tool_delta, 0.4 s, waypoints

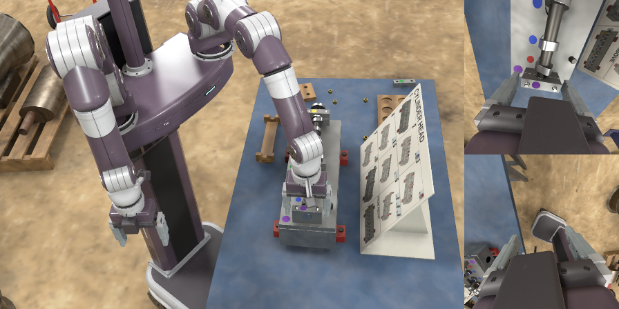R -329 966 733, 0 100 -1, -100 0 7, 94. L 71 1028 837, 0 100 0, 98 0 -18, 88. Base. Camera 1196, -8 69 72, 99 12 0

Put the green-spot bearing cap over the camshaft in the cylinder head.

R500500500500500500500 L505499474500500501501 B500500500
